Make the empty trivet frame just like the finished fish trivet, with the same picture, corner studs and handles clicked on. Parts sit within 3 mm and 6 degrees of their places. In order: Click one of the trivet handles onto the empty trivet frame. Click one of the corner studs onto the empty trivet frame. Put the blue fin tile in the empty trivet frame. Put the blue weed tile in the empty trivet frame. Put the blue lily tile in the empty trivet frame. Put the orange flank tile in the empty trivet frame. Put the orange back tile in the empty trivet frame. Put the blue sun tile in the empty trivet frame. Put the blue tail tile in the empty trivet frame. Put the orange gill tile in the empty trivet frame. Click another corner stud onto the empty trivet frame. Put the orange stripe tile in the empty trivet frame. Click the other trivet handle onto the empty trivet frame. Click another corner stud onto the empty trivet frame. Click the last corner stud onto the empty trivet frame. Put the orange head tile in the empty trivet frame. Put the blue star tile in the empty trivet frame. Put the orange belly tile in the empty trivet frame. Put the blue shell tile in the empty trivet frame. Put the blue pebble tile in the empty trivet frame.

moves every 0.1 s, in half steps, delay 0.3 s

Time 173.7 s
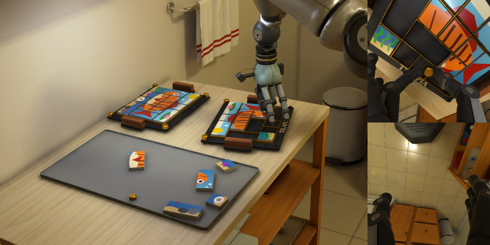C526 R652641581501600500404501529126t500425645i523574647m500574647r477574647e712538546 L554677632500600500466500594014t500517645i523413640m500485646r477413641e537558575

L545510550502490498500
L530516534502492500500
L519514518
L511508508
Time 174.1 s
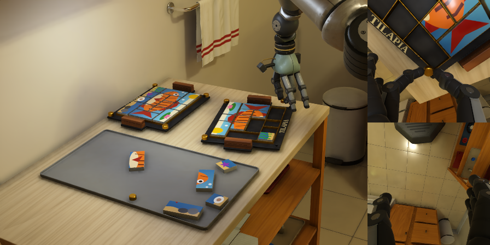C526 R652641581501600500404501529126t500425645i523574647m500574647r477574647e712538546 L569678648500600500457500590014t500517645i523413640m500485646r477413641e552562586

hold
L500498498500498500500
hold
hold
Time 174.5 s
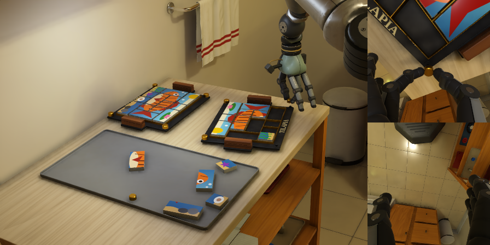C526 R652641580501600500404501529126t500425645i523574647m500574647r477574647e712538546 L572681652500600500455500589014t500517645i523413640m500485646r477413641e556564589

L503504494500502500500
L505512495
L503512494
L503508496
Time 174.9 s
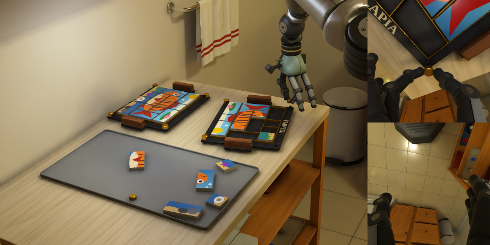C526 R652641580501600500404501529126t500425645i523574647m500574647r477574647e712538546 L572681653500600500454500589014t500517645i523413640m500485646r477413641e556565589

L502506498
L500506498
L500506498
L501504496
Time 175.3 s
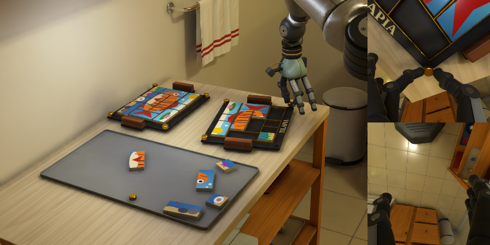C526 R652641580501600500404501529126t500425645i523574647m500574647r477574647e712538546 L573684652500600500455500589014t500517645i523413640m500485646r477413641e556566590

hold
hold
Lt500496499m500505499
Lt500499500m500502500
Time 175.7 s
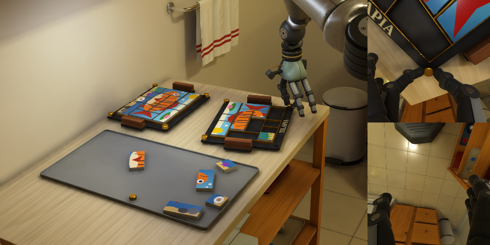C526 R652641580501600500404501529126t500425645i523574647m500574647r477574647e712538546 L573685652500600500455500589014t500517645i523413640m500485646r477413641e556567590

Lt500501500m500499500
hold
Lt500501500
Lt500501500m500499500
L502498498t500503500m500497500
Lt500504500m500496500
Li500496498m500497500r500496498
Li500491494r500491494
Li500489493r500489492
L500492498i500490493r500490492
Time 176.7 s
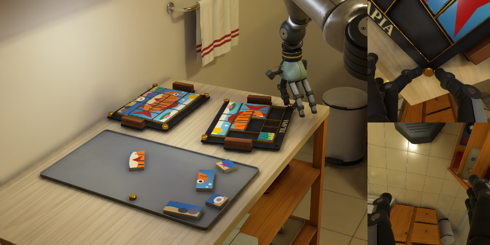C526 R652641580501600500404501529126t500425645i523574647m500574647r477574647e712538546 L573686652500600500455500589022t500521645i523413640m500481647r477413640e556567590

L500486498i500493494r500493494
L501482496r500495496
L501482496i500497498
L501486496i500498498
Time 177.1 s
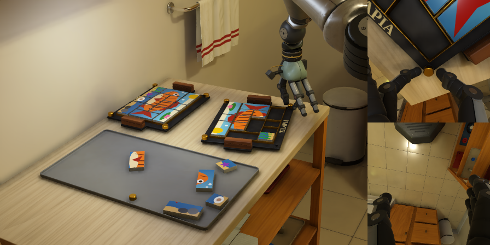C526 R652641580501600500404501529126t500425645i523574647m500574647r477574647e712538546 L573685652500600500455500589025t500522645i523401633m500480647r477403633e556567590

Li500496496
Li500498498
hold
Lt500497500m500502500
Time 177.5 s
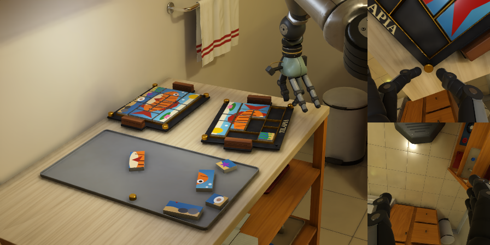C526 R652641580501600500404501529126t500425645i523574647m500574647r477574647e712538546 L573682652500600500455500589025t500522645i523399631m500480647r477397629e556565589

L503498494t500494500m500505500
L506498491m500505500
L506498491t500494500m500505500
L504498493t500494500m500505500
L503498494t500494500m500505500
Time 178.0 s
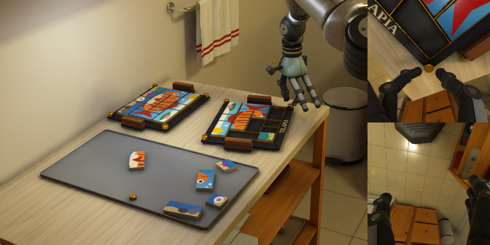C526 R652641580501600500404501529126t500425645i523574647m500574647r477574647e712538546 L573682652500600500455500589021t500520645i523398629m500481647r477398629e556565589

L503498494t500494500m500506500
L503502494t500494500m500506500
L501508496t500494500m500506500
L501512496t500499499m500502499
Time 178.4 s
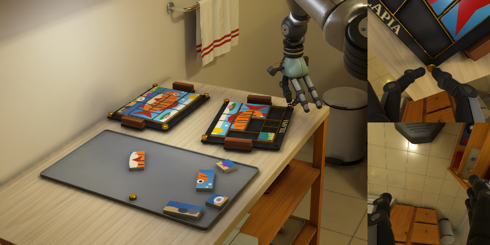C526 R652641580501600500404501529126t500425645i523574647m500574647r477574647e712538546 L574682651500600500455500589007t500513645i523398629m500488647r477398629e556564589

L501518494t500490496i500502502m500514493r500502502
L501522494t500479489i500505505m500531481r500505504
L502524492t500471482i500506505m500541469r500506505
L502524492t500475485i500506505m500537474r500506505
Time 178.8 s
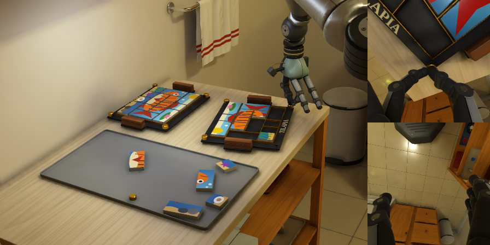C526 R652641580501600500404501529126t500425645i523574647m500574647r477574647e712538546 L574683651500600501455499589000t500508645i523398629m500493647r477398629e556565589

L501522494t500480489i500506505m500532479r500506505
L501510494i500506505r500506505
L502500492t500480489i500504503m500534478r500504503
L502494492t500479488i500501501m500535476r500501501
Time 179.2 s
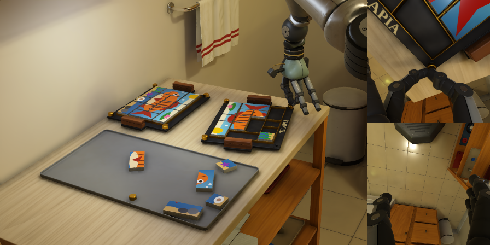C526 R652641580501600500404501529126t500425645i523574647m500574647r477574647e712539546 L574684651500600502455499589000t500505643i523403634m500494646r477403634e556566589

L501488494t500478487
L501486494t500477486m500536474
Lt500476486i500501500m500537474r500501500
Lt500476485m500538472
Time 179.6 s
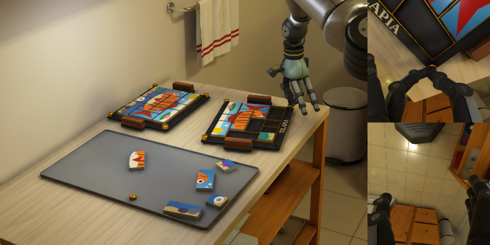C526 R652641581501600500404501529126t500425645i523574647m500574647r477574647e712539546 L574683651500600500455500589000t500505643i523408638m500494646r477408638e556565589

Lt500475484i500501500m500539471
L500496498i500496497r500496497
L490484488500498500500t500486491i500496497m500527482r500492494
L477470473500496500500t500505498i500489492m500503495r500488491
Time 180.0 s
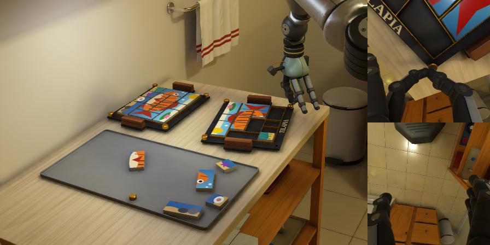C526 R652641580501600500404501529126t500425645i523574647m500574647r477574647e712538546 L574682650500600500455500589000t500505643i523411640m500494646r477412640e555564589

L458472455500494500500t500520501i500491493m500484501e449486470
L439484439500492500500t500520502i500491494m500481502r500492494
L421494425500490500500t500516502i500495496
L411498413500488502500t500508501i500494494r500496497
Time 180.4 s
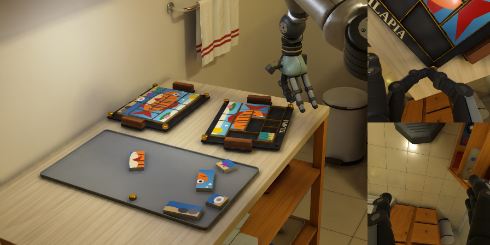C526 R652641581501600500404501529126t500425645i523574647m500574647r477574647e712538546 L570678647500600500453500588000t500508643i523408638m500494644r477407637e548561584

L410498409500488502500m500497500r500496496
L410496409500488500500t500501500r500496496
L418496419500488500500i500498498m500501500e421532417
L428498429498490502500e441528429
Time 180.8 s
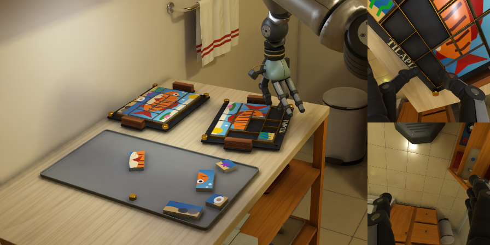C526 R651641580501600500404501529126t500425645i523574647m500574647r477574647e712538546 L554677633500600500447500585030t500524645i523401632m500477647r477401633e534560573

L432500432498492502500t500499500i500498498m500501500e467494440
L428498429500490502500e481468441
L425494424500490502500i500498498e489458441
L419496417500490500500
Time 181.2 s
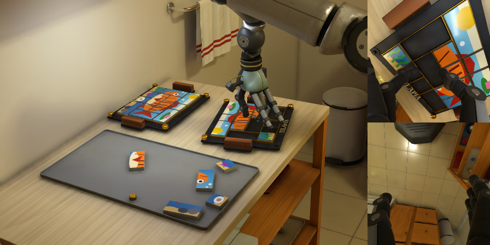C526 R651641580501600500404501529126t500425645i523574647m500574647r477574647e713538546 L534677613500600500439500579031t500525645i523402634m500477647r477401633e514564551

L410498409498488500500
L404500406498486500500
L404500406500486502500
L406500408500488502500i500495496
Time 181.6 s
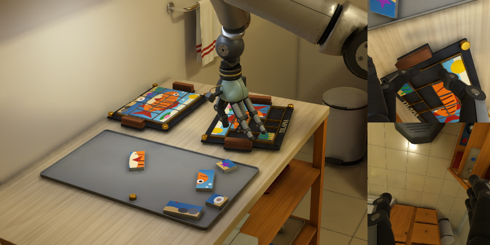C526 R652641580501600500404501529126t500425645i523574647m500574647r477574647e713538546 L517677597500600500434500575030t500525645i523405635m500477647r477401633e513554537

L410498409500488500500
L408498408500488500500
L408498407500488500500i500496496
L408500408500488500500i500497497
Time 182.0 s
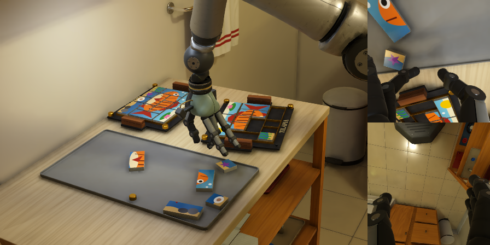C526 R652641580501600500404501529126t500425645i523574647m500574647r477574647e713538546 L499677580500600500428500569030t500524645i523404635m500477647r477401633e513549528

L406498408500488500500i500497497
L415498416500488500500
L423498424500488502500
L439502439500490502500
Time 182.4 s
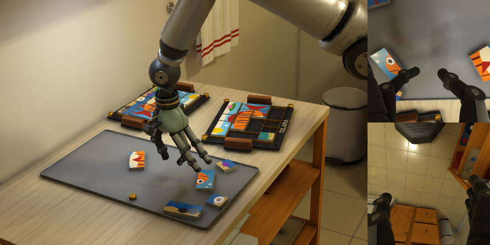C526 R652641580501600500404501529126t500425645i523574647m500574647r477574647e713538546 L475677558500600500421500561030t500524645i523401632m500477647r477401633e513547519

L456506455500490500500
L472510468
L485510481
L494506491500498502500
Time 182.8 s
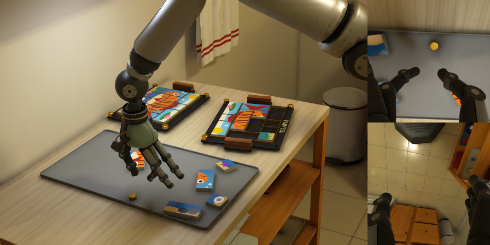C526 R652641580501600500404501529126t500425645i523574647m500574647r477574647e713539546 L459677543500600500416500555030t500524645i523401632m500477647r477401633e511550516

hold
hold
L499518496
L497538493
